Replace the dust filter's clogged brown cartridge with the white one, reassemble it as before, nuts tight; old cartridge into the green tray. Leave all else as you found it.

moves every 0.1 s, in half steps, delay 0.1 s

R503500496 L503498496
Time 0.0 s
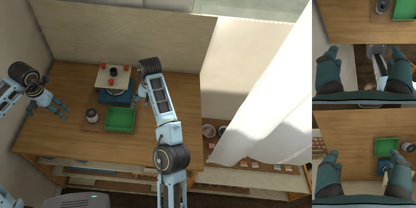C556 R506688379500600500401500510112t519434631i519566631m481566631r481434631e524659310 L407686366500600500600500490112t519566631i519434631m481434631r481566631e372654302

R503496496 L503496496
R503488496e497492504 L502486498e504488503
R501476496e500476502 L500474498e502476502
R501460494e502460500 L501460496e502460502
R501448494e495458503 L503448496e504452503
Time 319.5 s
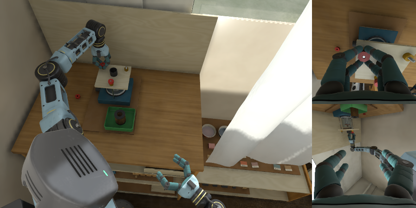C556 R526705318429500571429500429080t519452631i519548631m481548631r481452631e556690204 L445710457500600499600500492002t519508632i519490632m481491632r481508632e413658387

L499498496500652498500t499486492i500523487m500522487r500477486
L499498496500652498500t499487493m500521488r500478487
L499496494500652498500
L499496494500652500500t499490495i500519489
L499496494500652500500m500518490
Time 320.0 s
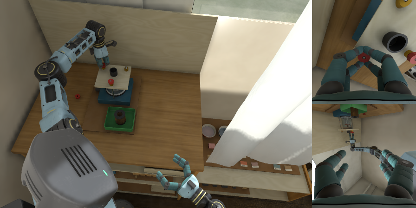C556 R526705318429500571429500429080t519452631i519548631m481548631r481452631e556690204 L445710457500600500537500407000t519503628i519494630m481496629r481505630e413658387

L499496494500652500500
L499496494500652500500
L499496494500652500500
L499496494500652500500
L499496494500652500500
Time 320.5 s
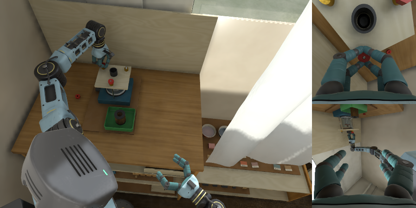C556 R526705318429500571429500429080t519452631i519548631m481548631r481452631e556690204 L445710457500600500442500418000t519503628i519494630m481496629r481505630e412657387

L499496494500652500500
L499496494500652500500
L499496494500652500500
L499496494500652500500
L499496494500652500500
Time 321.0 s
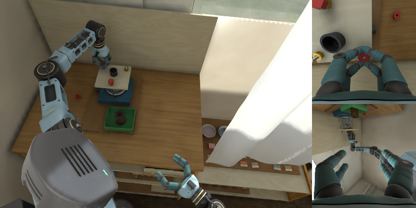C556 R526705318429500571429500429080t519452631i519548631m481548631r481452631e556690204 L445710457500600500401500516000t519503628i519494630m481497629r481505630e412657387

L499496494500652500500
L499496494500652500500
L499496494500652500500
L499496494500644500500
L499496496500604500500
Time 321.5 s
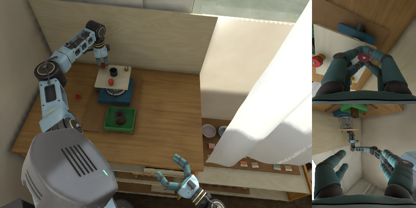C556 R526705318429500571429500429080t519452631i519548631m481548631r481452631e556690204 L445710457500600500481500598000t519503628i519494630m481497629r481505630e413658387

hold
hold
Lt499495498i500513493m500511494r500486493
hold
hold
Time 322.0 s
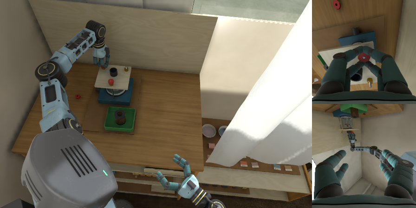C556 R526705318429500571429500429080t519452631i519548631m481548631r481452631e556690204 L445710457500600499526501597000t519503629i519494630m481496629r481505630e413658387

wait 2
L499496494502496500500t499498499i500508496m500506496r500491495
Lt499506501i500498499m500496500r500502499
L499496494500488500500t499512502i500491501m500489501r500510500
L499496496500454500500t499512502i500490501m500489502r500510501
L499496496500412500500t499511502i500490502m500489502r500510501
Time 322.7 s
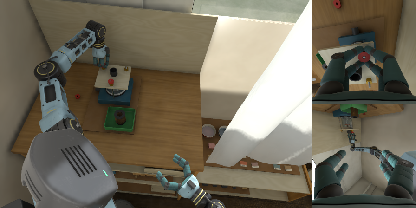C556 R526705318429500571429500429080t519452631i519548631m481548631r481452631e556690204 L445710457500600500523500597001t519508630i519491630m481492630r481508630e412657387

L499498496500380500500t500505501i500495501m500494501r500505501
L499500496500364500500t500501500i500499500m500498500r500501500
L499500496500358500500t500498500m500501500
L499498496500356500500
L499498496500356500500i500501500m500501500
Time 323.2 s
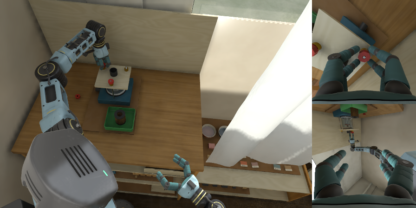C556 R526705318429500571429500429080t519452631i519548631m481548631r481452631e556690204 L445710457500600500437500578018t519517631i519483631m481483631r481517631e413658387

L499498496502356500500
L499498494502356500500
L499496496502356500500
L497498493500356498500
L499498496500356498500
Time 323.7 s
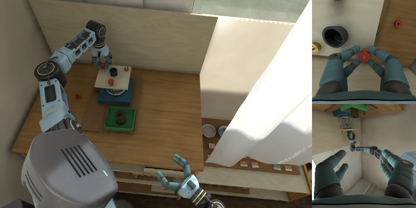C556 R526705318429500571429500429080t519452631i519548631m481548631r481452631e556690204 L445710457499600500401499484016t518516632i519484631m481484631r481516631e413658387

L499498496500356498500e498496500
L499498496500356500500
L499498496500356500500
L499498496500356500500
L499498496500356500500
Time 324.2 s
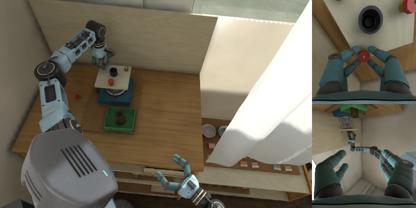C556 R526705318429500571429500429080t519452631i519548631m481548631r481452631e556690204 L445710457500600500455500410016t518516632i519484631m481484631r481516631e413658387

L499498496500356500500
L499498496502354500500
L499498496502362500500
L499498496502402500500
hold
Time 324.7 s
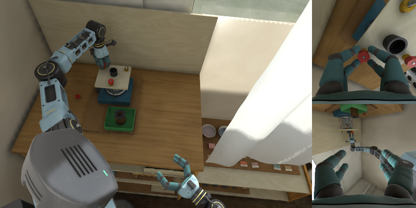C556 R526705318429500571429500429080t519452631i519548631m481548631r481452631e556690204 L445710457500600500563500422016t518516632i519484631m481484631r481516631e413658387

L499498496500482500500
hold
hold
hold
L499496496500502500500t500494500i500505500m500505500r500495500
L499496496500512500500
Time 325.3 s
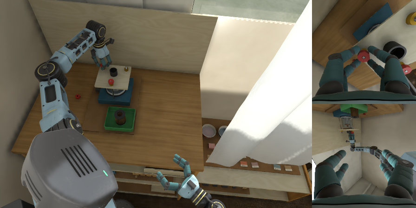C556 R526705318429500571429500429080t519452631i519548631m481548631r481452631e556690204 L445710457500600500573500432016t518516632i519484631m481484631r481516631e413658387

L499498496500550500500t500494500i500506500m500505500r500495500
L499498496500592498500t500494500i500501500m500505500r500495500
L499498496500624498500t500494500m500505500r500495500
L499498496500636500500m500505500r500495500
L499498496502642500500t500498499i500502499r500499499
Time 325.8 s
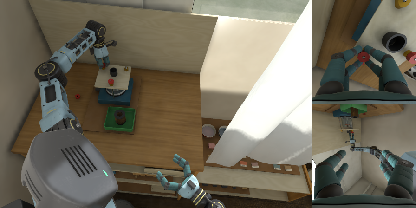C556 R526705318429500571429500429080t519452631i519548631m481548631r481452631e556690204 L445710457500600500539500408003t519507632i519488631m481491631r481510631e413658387

L499500496500644500500t500491495i500514494m500512494r500488494
L499498496500644500500t499484491i500524488m500522487r500477487
L501498496500644500500t499480488i500530482m500529480r500471481
L501496494500644500500m500527481
L499496494500646500500t499486491i500525483m500526482
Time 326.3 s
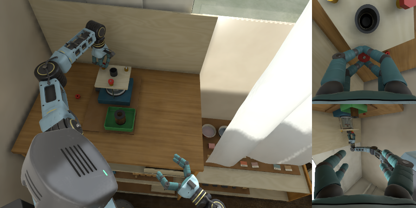C556 R526705318429500571429500429080t519452631i519548631m481548631r481452631e556690204 L445710457500600500440500420000t520500628i519494629m481495630r481507630e413658387

L499496494500646500500
L499496494500644500500
L499496494500644500500
L499496494500644500500i500526483
L499496494500644500500
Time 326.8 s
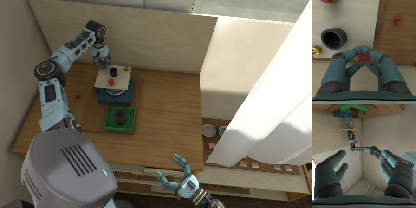C556 R526705318429500571429500429080t519452631i519548631m481548631r481452631e556690204 L445710457500600500400500503000t520499628i519493630m481496630r481507630e412657387

L499496494500644500500
L499496494500644500500
L499496494500646500500
L499496494500646500500
L499496494500638500500
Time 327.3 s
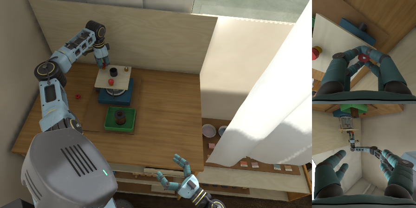C556 R526705318429500571429500429080t519452631i519548631m481548631r481452631e556690204 L445711457500600500463500593000t520499628i519493630m481496630r481507630e413658387

L499496496502598500500t498489494i500524485m500523485r500475485
Lt498492495i500520488m500519488r500479488
L499496494502518500500t498490494i500524485m500522486r500476485
Lt498489493i500527483m500524484r500473483
Lt498488493i500528482m500526483r500472482
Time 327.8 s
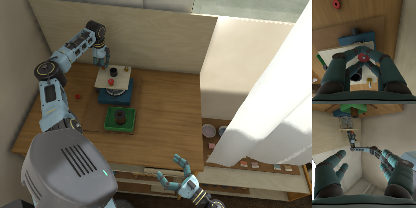C556 R526705318429500571429500429080t519452631i519548631m481548631r481452631e556690204 L445711457500600500525500597000t520498627i519492630m481496630r481507630e412658387

hold
Lt499491494i500525484m500522485r500476484
Lt499505500i500510494m500506495r500491494
Lt499521504i500490500m500486501r500511500
L499494496t499526504i500482501m500479502r500517501
Lt499526503i500480502m500477502r500519501
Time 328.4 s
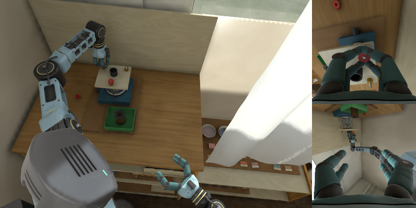C556 R526705318429500571429500429080t519452631i519548631m481548631r481452631e556690204 L445711457500600500526500597000t520504628i519492629m481494629r481509630e412657387

Lt499515501i500487501r500512501
Lt499504500i500496500m500494500r500504500
Lt500498500m500499500
Lt500497500m500502500
hold
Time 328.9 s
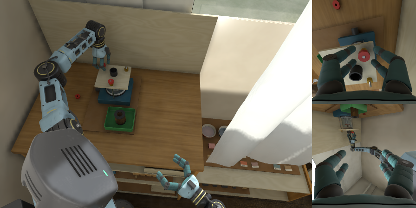C556 R526705318429500571429500429080t519452631i519548631m481548631r481452631e556690204 L445710457500600500526500597037t518527631i519474631m481473631r481526631e412657387

L499488496500496500500
L499472496500490500500
L491454491500464500500
L478442485500424500500
L457448475500390500500
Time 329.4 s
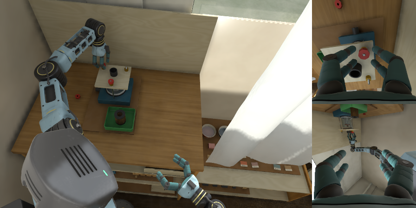C556 R526705318429500571429500429080t519452631i519548631m481548631r481452631e556690204 L445707457500600500519500598035t519525631i519474631m481475631r481525631e412657387

L429468461500372500500
L401496448500364498500
L380520439500360498500
L376542438498358498500
L383564442498360498500e469452455
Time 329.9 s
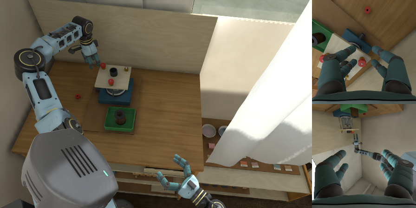C556 R527705317429500571429500429080t519452631i519548631m481548631r481452631e556690204 L430702450500600501437499577035t519525631i519474631m481475631r481525631e403635379

L397584448498360498500e480472471
L408598454498362500500e492488487
L425610462498362500500e501506504
L444622471500362502500
L463626480500362502500
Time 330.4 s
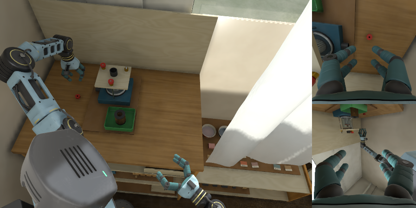C556 R526705318429500571429500429080t519452631i519548631m481548631r481452631e556690204 L409720440501600500401501486035t519525631i519474631m481475631r481525631e398629372

L480626487500362502500
L491610493500362500500
L497588495500362500500
L500556498502388500500
L501528496502430500500
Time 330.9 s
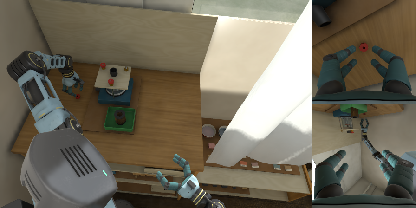C556 R526705318429500571429500429080t519452631i519548631m481548631r481452631e556690204 L404743438500600499451500413035t519525631i519474631m481475631r481525631e402639380

hold
hold
hold
hold
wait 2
L500498500
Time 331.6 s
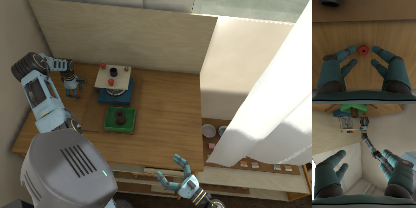C556 R526705318429500571429500429080t519452631i519548631m481548631r481452631e556690204 L404749437500600500489500401035t519525631i519474631m481475631r481525631e403641381

hold
hold
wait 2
L499516496t500495500i500505500m500505500r500496500
L499532496
L499544496t500495500m500505500r500496500
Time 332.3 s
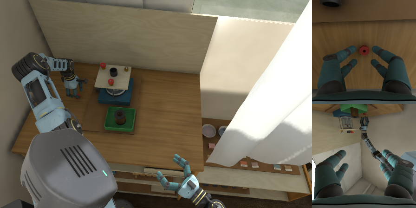C556 R526705318429500571429500429080t519452631i519548631m481548631r481452631e556690204 L404749438500600500489500401034t519525631i519475631m481475631r481525631e403642381

L501540496t500495500i500505500m500505500r500496500
L499526496t500495500m500505500r500496500
L498512498t500495500i500504500m500505500r500496500
Lt500495500i500504500m500505500r500496500
Lt500495500i500504500m500505500r500496500
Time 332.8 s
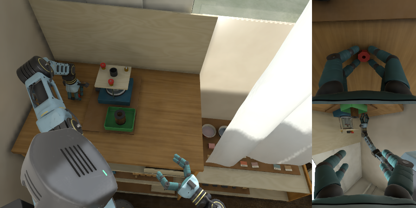C556 R526705318429500571429500429080t519452631i519548631m481548631r481452631e556690204 L404756438500600500489500401018t519516631i519482631m481484631r481519631e404647383

Lt500495500i500504500m500505500r500496500
Lt500495500i500504500m500505500r500496500
Lt500495500i500504500m500505500r500496500
Lt500501500i500504500m500499500r500496500
Lt500501500i500499500r500496500
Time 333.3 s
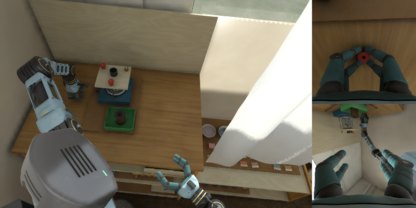C556 R526705318429500571429500429080t519452631i519548631m481548631r481452631e556690204 L404757438500600500489500401005t519509631i519487631m481490631r481513631e404648383

Li500499500r500498501
Lt500494498i500505498m500507498r500497499
Lt500491497i500511496m500512496r500492496
L501494496
L501490496r500492496
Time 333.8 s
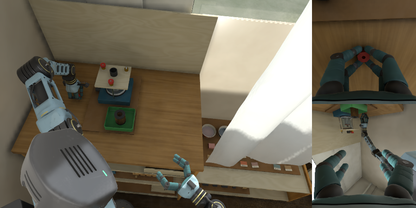C556 R526705318429500571429500429080t519452631i519548631m481548631r481452631e556690204 L404757438500600500489500401001t519507631i519489631m481492631r481510631e404648383

L498486498m500507497r500495498
L498484498i500507497
L498486498t499495498m500507497r500494498
hold
Li500508497m500508497
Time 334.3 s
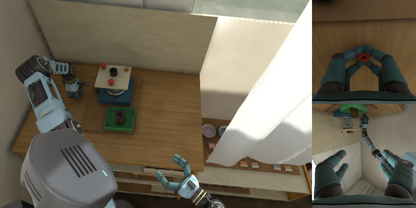C556 R526705318429500571429500429080t519452631i519548631m481548631r481452631e556690204 L404754438500600500489500401000t519505630i519492630m481494630r481508630e404646382

Lr500493497
Lt499494498i500509497
Li500509496m500509496
L500486498500486500500r500492496
L500468498500460500500t499493497i500510496m500510496r500491496
